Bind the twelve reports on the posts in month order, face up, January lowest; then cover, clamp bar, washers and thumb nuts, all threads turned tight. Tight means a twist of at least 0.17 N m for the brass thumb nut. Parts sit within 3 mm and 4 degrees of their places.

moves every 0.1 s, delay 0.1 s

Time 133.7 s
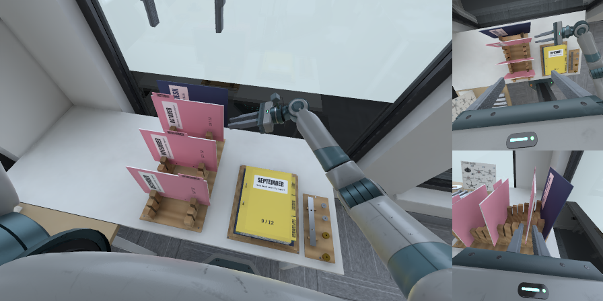C555 R503645386410542514518505598023e594624296 L480545358500600500598500482128e403491324 E512554

hold
hold
hold
R494502500
R488505502
R478509504
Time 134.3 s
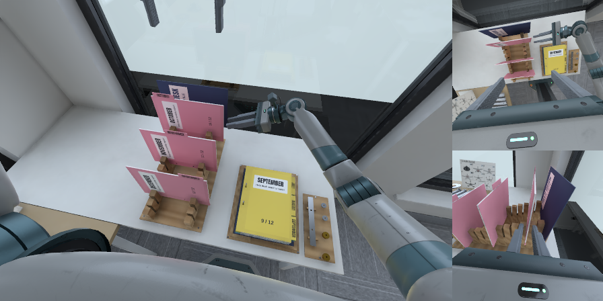C555 R501646387410542514518505598023e590624297 L480544358500600500598500482128e403491324 E512554

R472511506501501500500
R472511506
R477509505
hold
R495501500
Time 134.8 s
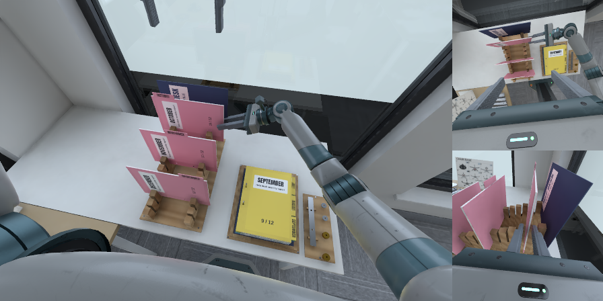C555 R491651389410542515518504598023e583624299 L480545358500600500598500482128e403491324 E512554

hold
R500499498500500500477
hold
hold
hold
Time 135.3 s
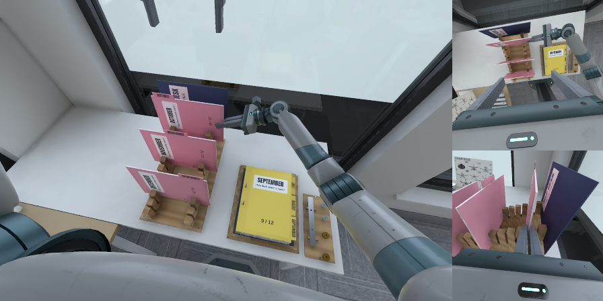C555 R490651390411542515519504598004e582624300 L480544358500600500598500482128e403491324 E512554

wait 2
R509492498
R519483496
R534470494
R544461492
R552457491
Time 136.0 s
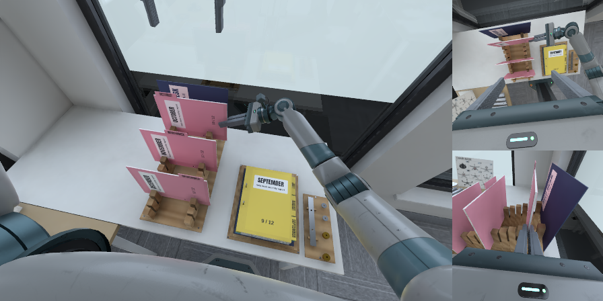C555 R495647389411544515518504598004e587623299 L480545358500600500598500482128e404491324 E512554

R555457490e543488492
R559463489e543487490
R561469489
R564478488
R565484486
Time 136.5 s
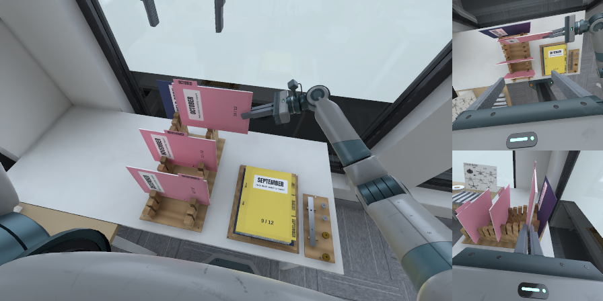C555 R518632385411543515519504598004e605619295 L480544358500600500598500482128e403491324 E512554

R566491486
R565494485
R565497485
R565498485500501502500
R564501481498503503500
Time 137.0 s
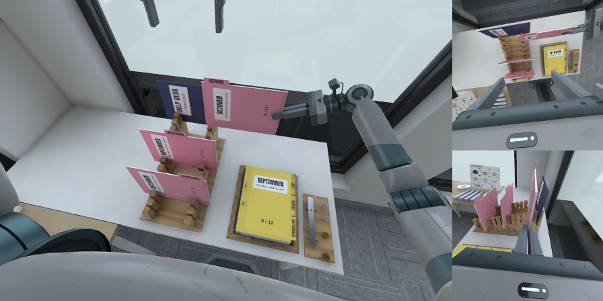C555 R546628380411543515518504598004e620615287 L480545358500600500598500482128e403491324 E512554

R559503476497505506500
R545508469494508510500
R528512464492511514500
R511515462490513516500
R501516463489514516500
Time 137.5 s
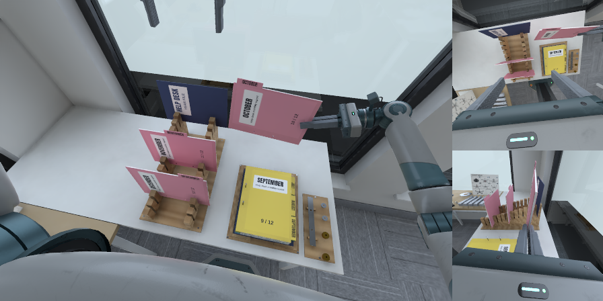C555 R569631370409535521526512596004e631618271 L480545358500600500598500482128e403491324 E512554

R495516464489513517500
R494517465490513517500
R494518465490513517500
R495517465490514516500
R495517465490514516500
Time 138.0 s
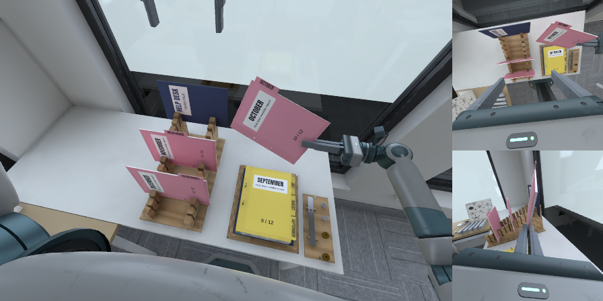C555 R569639354409516538541538583004e631631240 L480545358500600500598500482128e403491325 E512554

R494517465490514516500
R493518466490513517500
R491518466490513517500
R489518467490513517500
R488518467491513517500
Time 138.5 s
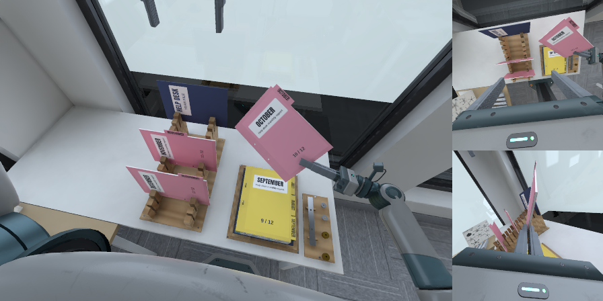C555 R567648340417503556546561565004e624638215 L480545359500600500598500482128e403491325 E512554

R486518467491513516500
R485518467491514516500
R482518468490514516500
R481519468490514516500
R478519469491513516500
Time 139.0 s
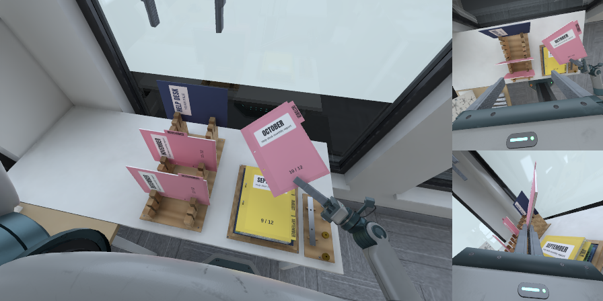C555 R562655328430496571542578546004e611642196 L480545359500600500598500482128e403491325 E512554

R477520469491513516500
R475519470491513517500
R473520470491514517500
R472520469491514516500
R472521469491513516500
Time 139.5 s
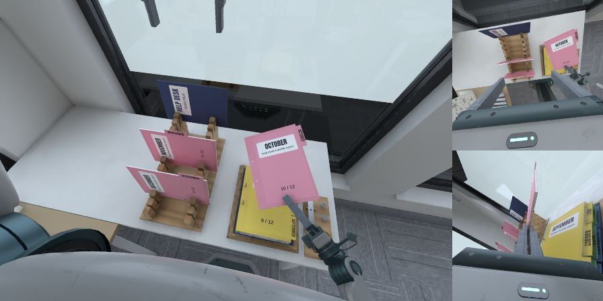C555 R551665313450493586526594523004e583643172 L480545359500600500598500482128e403491326 E512554

R472522469491513516500
R472524470491513516500
R474528471492513515500
R478530474493511513500
R484526481495507509500
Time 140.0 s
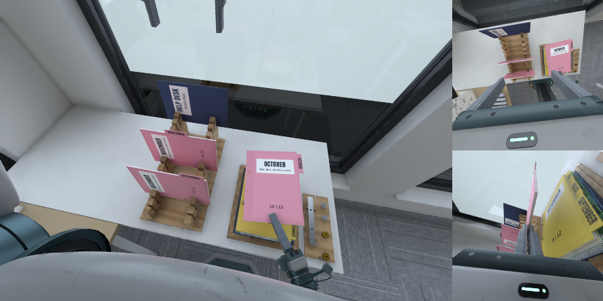C555 R540676301470498595506600504004e554637161 L480545359500600500598500482128e404491326 E512554

R491519489497504505500
R497512495
R500506498
R500502499
hold
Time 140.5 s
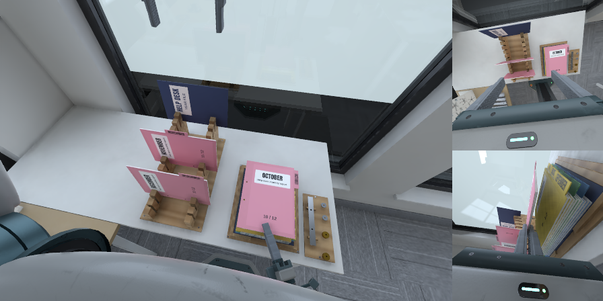C555 R537684297475501597500600499004e548636161 L480545359500600500598500482128e404491326 E512554

hold
R500501499
R500504499502501500500
R501506499
R500507500
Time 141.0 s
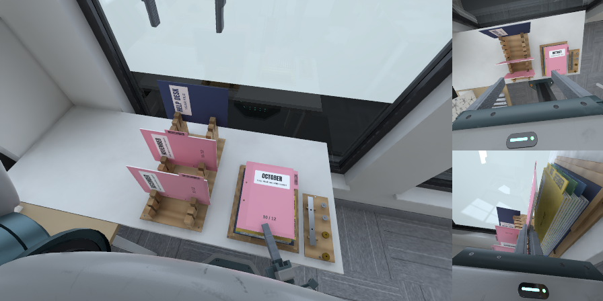C555 R537685297475500597500600500004e548637161 L480545359500600500598500482128e404491326 E512554

R500507499
R500507499
hold
hold
hold
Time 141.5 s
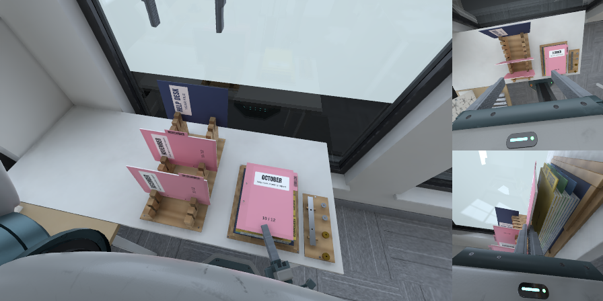C555 R537688297476500597500600500004e546638163 L480545359500600500598500482128e404491326 E512554

R500501500500500499500
R500504499500500498500
R500507499499500497500
R501507499498500498510
R501503500498500498500
R501500499
